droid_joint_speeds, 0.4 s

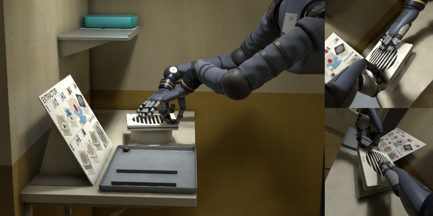R joints 20 51 -30 82 97 -52 -57, 521 -299 52, 5 20 -98, 61 77 19, 29, tips 56 104 74, 27 143 97, 4 153 103, -17 144 99, -40 123 85. L joints 55 4 -84 89 23 -73 63, 488 -135 98, 0 -1 -100, -92 40 0, 16, tips 16 -31 124, 24 -60 125, 7 -62 125, -10 -40 62, -21 -39 56. Torso joints 780. Camera 710 1783 563, -9 -97 -21, -100 9 1

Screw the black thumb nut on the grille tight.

[0.00, 0.00, 0.00, 0.01, 0.00, 0.00, 0.00, 0.85, 0.000, 0.000, 0.000, 0.000, 0.000, 0.000, 0.000, 0.000, 0.000, -0.002, 0.002, -0.004, 0.000, 0.000, 0.000, 0.16, 0.16, -0.11, -0.01, 0.48, 0.55, -0.77, 1.00, -0.002, -0.002, 0.001, -0.001, -0.001, 0.000, -0.001, -0.004, 0.004, 0.000, 0.000, -0.006, -0.001, 0.001, -0.004, -0.002]
